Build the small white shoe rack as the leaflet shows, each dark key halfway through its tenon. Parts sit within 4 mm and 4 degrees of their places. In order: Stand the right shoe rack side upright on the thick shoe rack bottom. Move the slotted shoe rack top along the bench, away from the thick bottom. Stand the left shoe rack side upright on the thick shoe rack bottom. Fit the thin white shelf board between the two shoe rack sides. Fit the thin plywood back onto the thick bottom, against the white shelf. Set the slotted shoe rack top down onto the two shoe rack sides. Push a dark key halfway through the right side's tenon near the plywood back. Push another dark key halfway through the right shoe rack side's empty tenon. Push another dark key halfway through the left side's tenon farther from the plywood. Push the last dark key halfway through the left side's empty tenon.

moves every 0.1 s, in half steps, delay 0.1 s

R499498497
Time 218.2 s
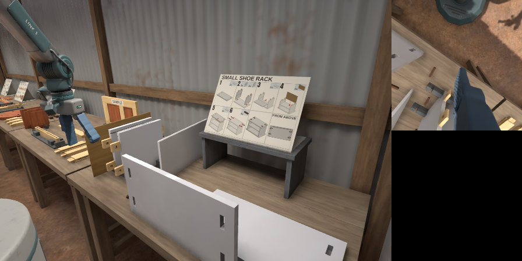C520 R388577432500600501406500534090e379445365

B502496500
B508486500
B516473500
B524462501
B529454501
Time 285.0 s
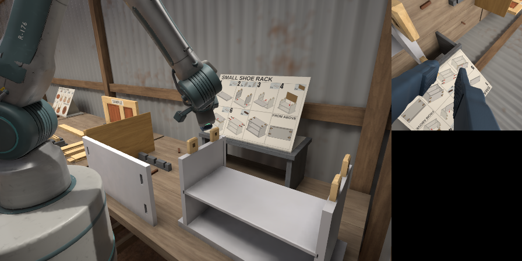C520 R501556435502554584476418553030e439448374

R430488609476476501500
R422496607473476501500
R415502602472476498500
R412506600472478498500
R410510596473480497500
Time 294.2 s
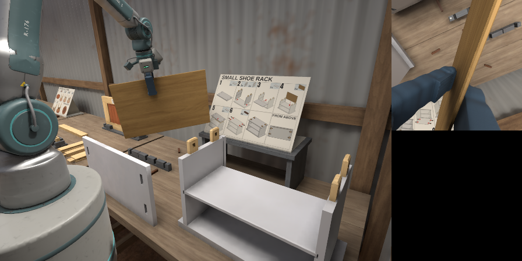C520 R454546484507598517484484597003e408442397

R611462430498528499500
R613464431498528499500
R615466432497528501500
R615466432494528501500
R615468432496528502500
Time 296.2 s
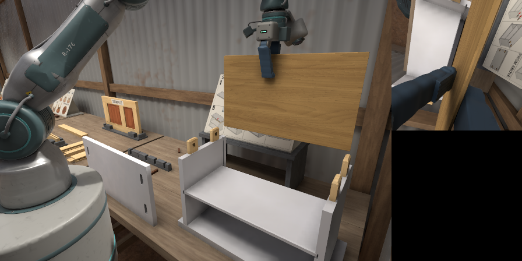C520 R553530422501600500564499577003e462466392

hold
R497496498
hold
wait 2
R494496498
R493496500
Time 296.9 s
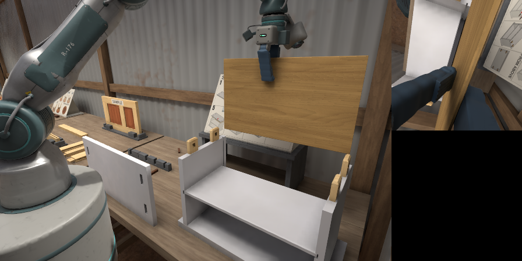C520 R553531422501600500564499577003e462466392

hold
hold
hold
R489508491
R484522484
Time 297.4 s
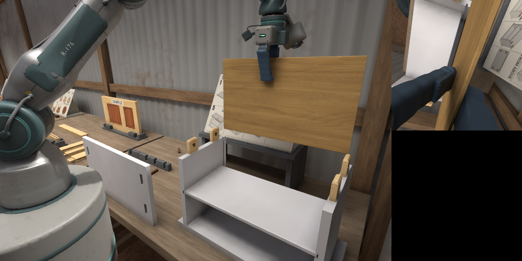C520 R553531422501600500564499577003e461466392

R484526484
R488524489
R493522496500502500500
R497522498
R497518498
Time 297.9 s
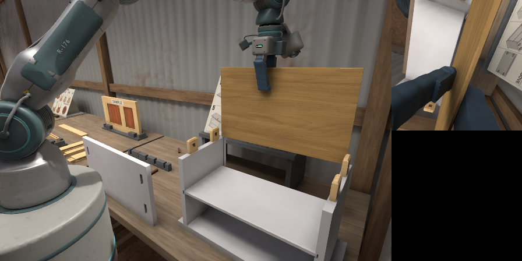C520 R550538420501600500565499576003e459464390

R496512499
R496506499
hold
hold
hold
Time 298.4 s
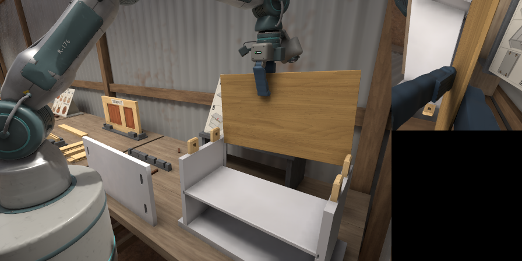C520 R550542420502600500565499576003e459464391

R497484498
R497472498
R497468498
R496472499
R496480499
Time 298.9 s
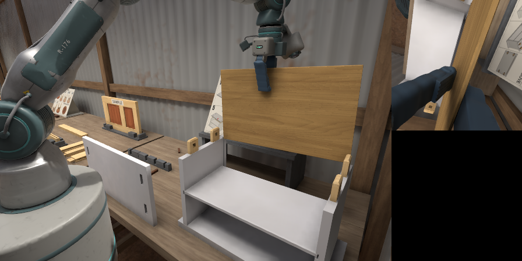C520 R550538420501600500565499576003e459464390

hold
hold
hold
hold
hold
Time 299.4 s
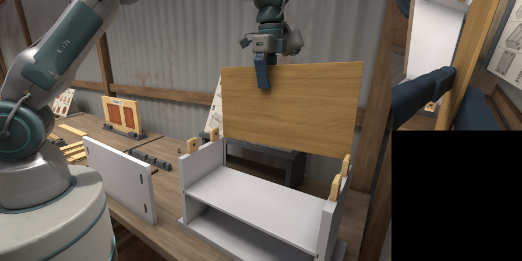C520 R550536420501600500565499576003e459464390

hold
hold
R502472504502498501500
R508450510503498502500
R508450513503500502500
R506470509502500504500
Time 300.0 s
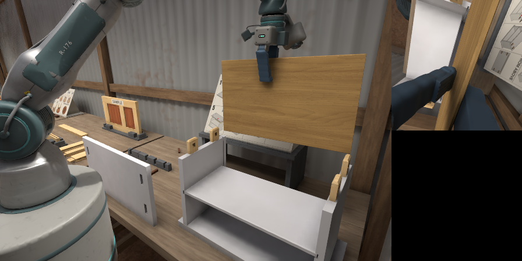C520 R551531421500600502564499577003e461465391

R501496506
R498516499
R494514498
hold
hold
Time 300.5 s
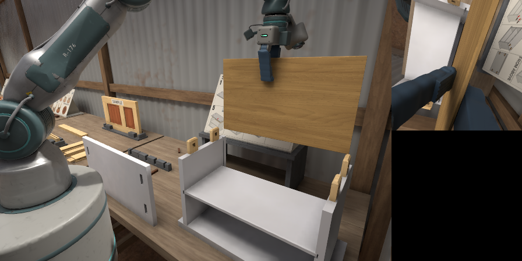C520 R552531423497600503564499577003e463467391

hold
R492510490
R487524484
R487528484
R489524491
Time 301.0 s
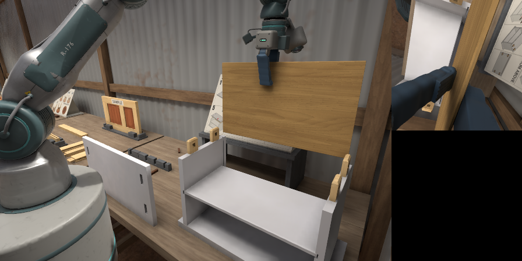C520 R551535421498600503564499577003e462466390

R493522496
R497522498
R497516498
R497512498501500498500
hold
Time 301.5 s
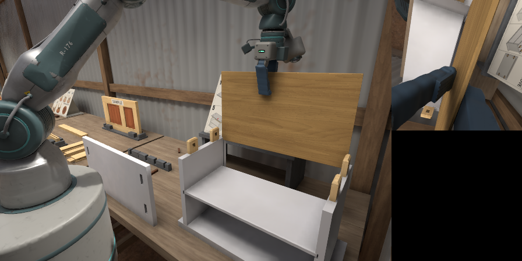C520 R551541420497600503564499577003e461466390

hold
hold
hold
R497512498
R497530498
R497554498
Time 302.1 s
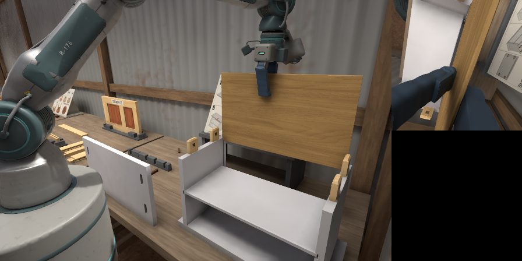C520 R551543420498600503564499577003e461465390

R497568498
R496578499
R496580499
R497578498
R497578498
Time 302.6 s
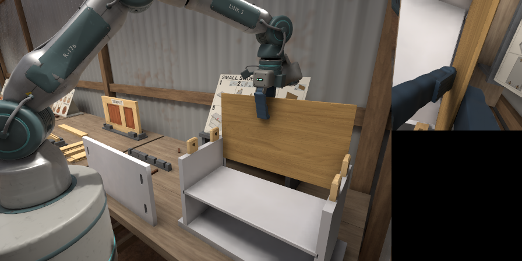C520 R551562420498600503564499577003e464469391

R497580498
R497580498
R497580498
R497578498
R496572499
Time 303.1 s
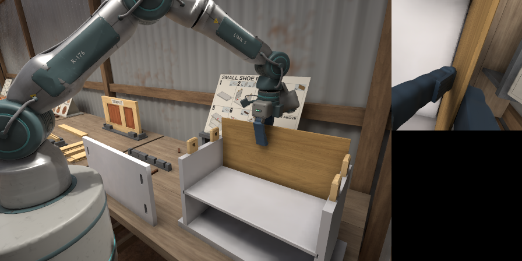C520 R551584420498600503564499577003e470476393

R497562498
R497544498
R497528498
R497516498
R497510498
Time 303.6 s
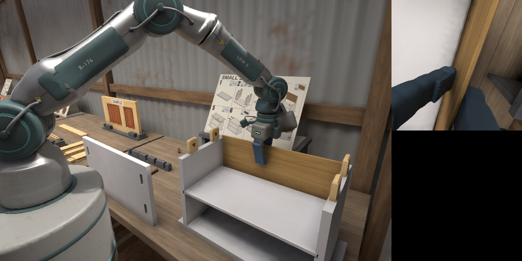C520 R551599420498600503564499577003e475482394

R497504498
R497504498500500500524
hold
hold
hold
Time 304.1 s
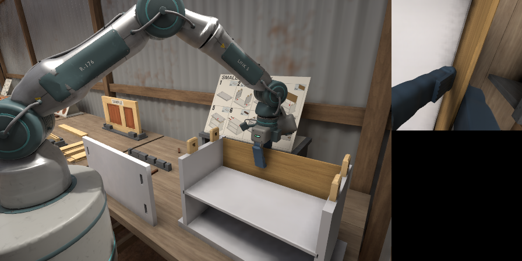C520 R551601420497600503564499577009e476484394

hold
hold
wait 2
R498482499
R500462500
R500434500
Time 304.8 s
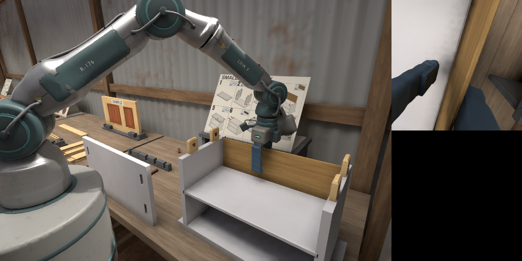C520 R551601420497600503564499577030e476483394

R501418498
R499412497
R499420497500500500510
R497438505500496500500
R492458516500492500500
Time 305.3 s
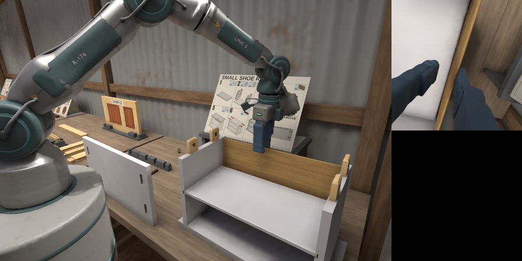C520 R551582420498600503564499577030e470475393

R478474541501482498500
R467484564504472498500
R450492587504462498500
R441494600503454495500
R430496602503448495500
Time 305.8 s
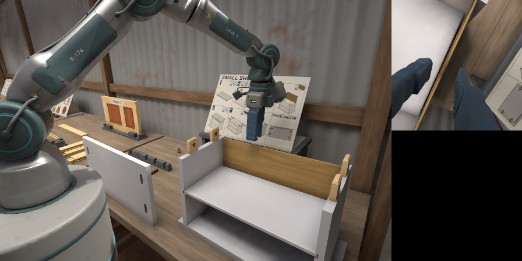C520 R545576433499600504548497588040e465472398

R420496598504446498500
R413496588504446498500
R408494581502444497500
R400492571502444497500
R395492560501442498500
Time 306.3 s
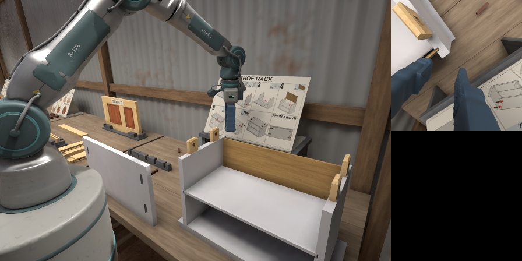C520 R525576458500600506501494600040e454466408

R391492545499442497500
R389492534498440499500
R383494521498440499500
R382496511498438499500
R383496499497438501500
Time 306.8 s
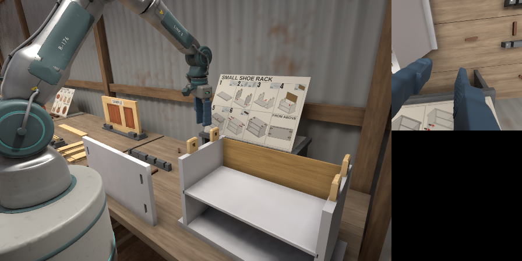C520 R497575470500600504450497586040e439458412

R384496490496440502500
R384498483497440501500
R383498480497440501500
R383498477497440501500
R384498476496440502500
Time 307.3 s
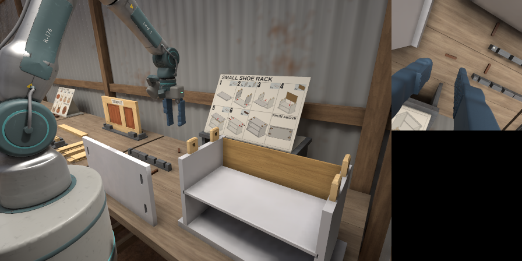C520 R467575468500600502411500546040e423449408

R385500474496440502500
R385500474499440502500
R385500474499440502500
R385500474499438502500
R390502475501438503500
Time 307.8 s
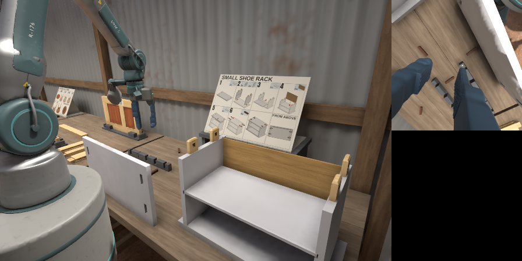C520 R440575463501600500400501498040e409444401

R392502474501438503500
R397502475501440503500
R403504476501444503500
R418508479501452503500
R436512481501460503500
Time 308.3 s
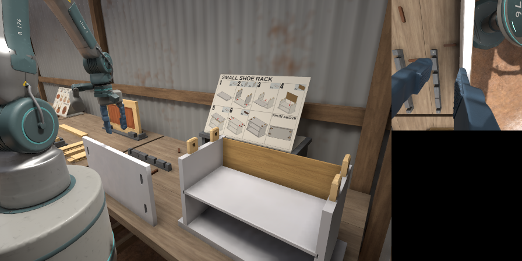C520 R410576457501600500419501442040e398441394

R458518487501472503500
R474524492501484503500
R488530497501494503500
R497528498
R501516498
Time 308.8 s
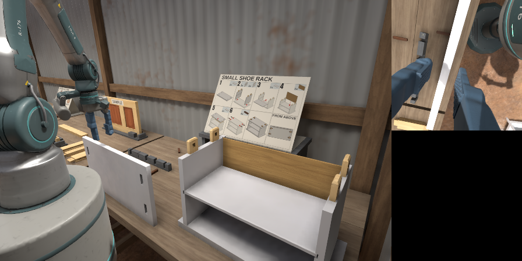C520 R399582454501600501434501424040e396441397

hold
R501498496
hold
hold
hold
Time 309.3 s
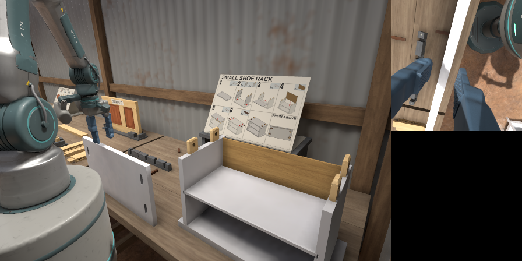C520 R399584454500600501434501425040e396442399

R501498498
R504498498
hold
hold
hold
R504510501
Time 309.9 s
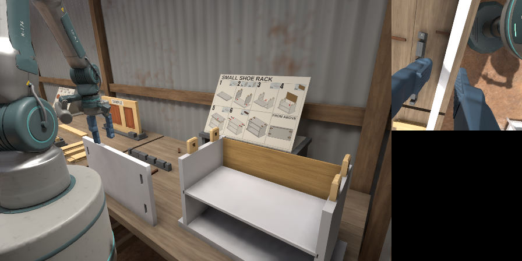C520 R400585454500600501434501425040e396442399

R511522502
R516534498
R517542492
R519552486
R520560484
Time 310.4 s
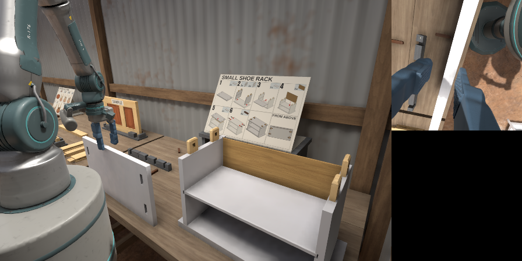C520 R403593454500600501434501425040e398444406

R521564483
R519562482
R519558482
R517550485
R513538487
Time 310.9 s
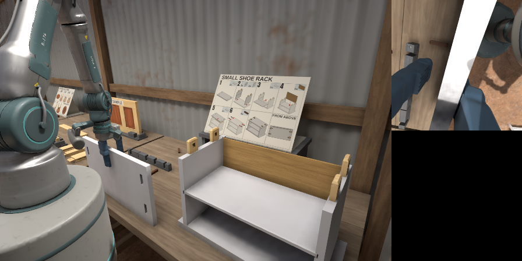C520 R408610450500600501434500425040e403453422

R508526491
R504514493
hold
R501498498
R501498498500498500460
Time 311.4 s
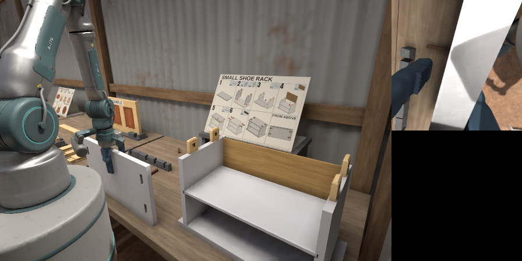C520 R410615449500600501434501425040e406457428

hold
R498498499500500500500
hold
hold
hold
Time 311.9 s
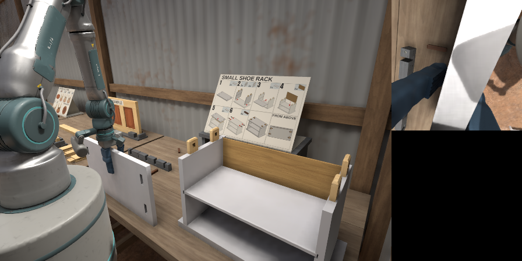C520 R410615449500600501435501424017e406457428

R498484499
R498470499
R500450500
R499438497
R501432498
R501444498
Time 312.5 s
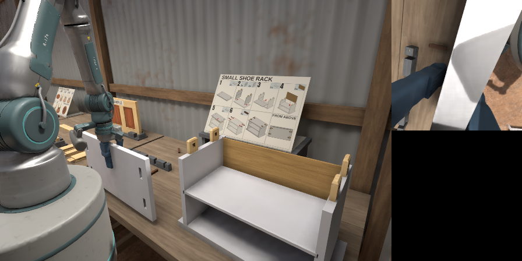C520 R410607449500600500435500424018e404452420

R501466498
hold
hold
R500492500
hold
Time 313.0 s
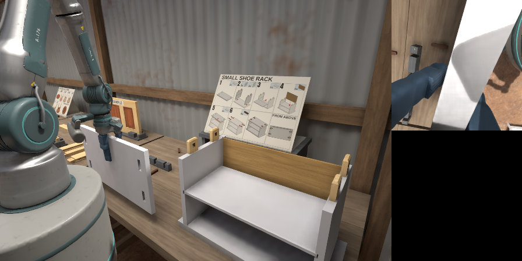C520 R410601449500600500435500424018e403448413

R501482496
R504466491502504501500
R514452486501510503500
R530446484499518504500
R546448485499526509500
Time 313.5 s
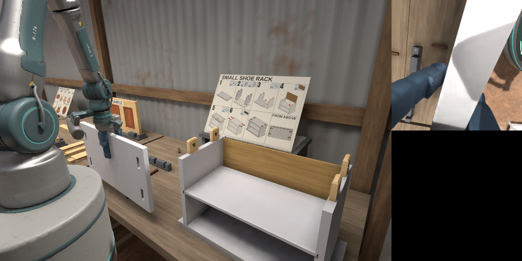C520 R411597447499600500432499427018e403445408

R558450488499532512500
R568452488500538514500
R574452489499540516500
R574454489499540519500
R575454492501540520500
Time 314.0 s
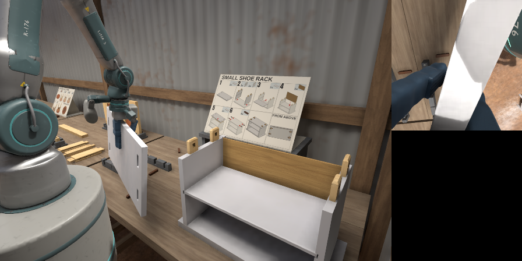C520 R426585444485599501414488450018e409442396

R576456490502542518500
R576458490502542518500
R575460488503540521500
R575460488504540522500
R575462485504540522500
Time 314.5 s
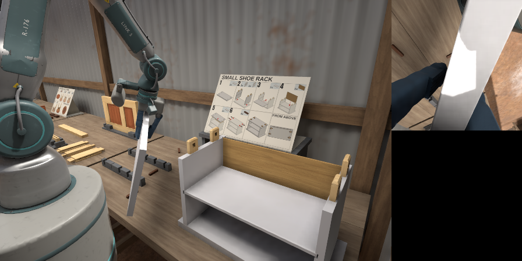C520 R446576441468594513406470485018e420443392

R573462481504540522500
R569462479504540522500
R568462478507540522500
R566462477510540521500
R564460475512540522500
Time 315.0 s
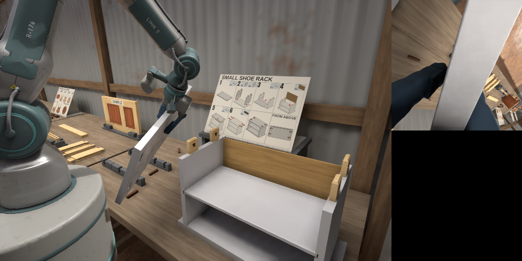C520 R465568437457584532415450517018e432446387

R560460475513540523500
R558462474514540522500
R558462474517540521500
R559462472518540519500
R558462471521540519500
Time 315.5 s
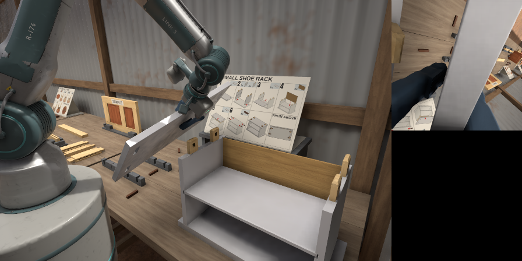C520 R482559430458570558438431537018e441449379

R554466469522540517500
R554466469524540514500
R554470466526540512500
R554472466527540510500
R553478463527540510500
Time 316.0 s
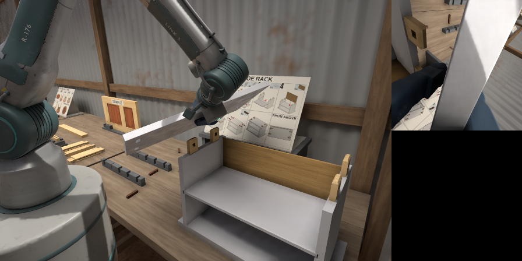C520 R497552422476551583463416540018e446451369

R554480462526540508500
R554482459527540506500
R552484458527540506500
R552486458526540505500
R553490456526540505500
